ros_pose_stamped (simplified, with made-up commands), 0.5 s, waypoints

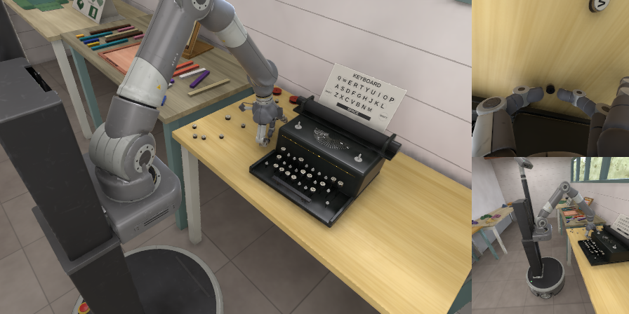R 629 27 15, 12 -14 -98, 92 40 5, 22, tips 0 -24 158, 30 125 157, 0 22 160, -30 125 157. Base. Camera -136 -576 784, 52 53 -67, 74 -67 5
pose: {position: {x: 0.6289, y: 0.0269, z: 0.0151}, orientation: {x: 0.549, y: 0.831, z: -0.026, w: 0.089}}
gripper: {position: 0.0223}
thumb: {thumb_x: 0.0000, thumb_y: -0.0237, thumb_z: 0.1579}
index: {index_x: 0.0303, index_y: 0.1248, index_z: 0.1569}
middle: {middle_x: 0.0000, middle_y: 0.0220, middle_z: 0.1602}
ring: {ring_x: -0.0303, ring_y: 0.1247, ring_z: 0.1571}
base: {forward: 0.0000, left: 0.0000, turn_left: 0.000}

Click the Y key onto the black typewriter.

pose: {position: {x: 0.6280, y: 0.0271, z: 0.0141}, orientation: {x: 0.549, y: 0.831, z: -0.026, w: 0.089}}
gripper: {position: 0.0103}
thumb: {thumb_x: 0.0000, thumb_y: -0.0177, thumb_z: 0.1579}
index: {index_x: 0.0303, index_y: 0.1243, index_z: 0.1570}
middle: {middle_x: 0.0000, middle_y: 0.0170, middle_z: 0.1602}
ring: {ring_x: -0.0303, ring_y: 0.1250, ring_z: 0.1569}
